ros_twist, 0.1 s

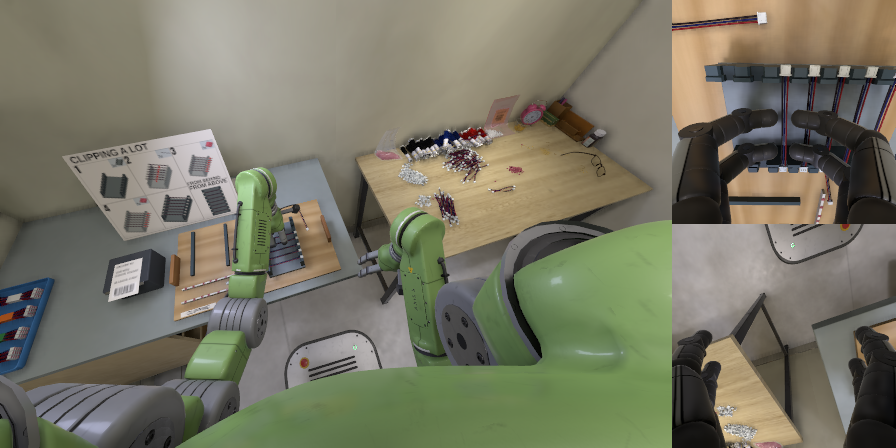R 282 -219 112, 9 -3 -100, 29 96 0, 126, tips 18 -79 144, 18 78 144, -18 78 144, -18 -78 144. L 503 76 54, 0 0 -100, -100 -5 0, 11, tips 18 13 130, 18 -13 131, -18 -13 131, -18 13 131. Base. Camera 99 -18 717, 51 -14 -85, -25 -97 0

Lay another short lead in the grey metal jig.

right_twist: {linear: {x: 0.000, y: 0.000, z: 0.000}, angular: {x: 0.00, y: 0.00, z: 0.00}}
right_gripper: {position: 0.126}
right_thumb: {thumb_x: 0.000, thumb_y: 0.000, thumb_z: 0.000}
right_index: {index_x: 0.000, index_y: 0.000, index_z: 0.000}
right_middle: {middle_x: 0.000, middle_y: 0.000, middle_z: 0.000}
right_ring: {ring_x: 0.000, ring_y: 0.000, ring_z: 0.000}
left_twist: {linear: {x: -0.008, y: 0.007, z: 0.024}, angular: {x: 0.00, y: 0.00, z: -0.64}}
left_gripper: {position: 0.011}
left_thumb: {thumb_x: 0.000, thumb_y: 0.000, thumb_z: 0.000}
left_index: {index_x: 0.000, index_y: 0.000, index_z: 0.000}
left_middle: {middle_x: 0.000, middle_y: 0.000, middle_z: 0.000}
left_ring: {ring_x: 0.000, ring_y: 0.000, ring_z: 0.000}
cmd_vel: {linear: {x: 0.000, y: 0.000}, angular: {z: 0.00}}
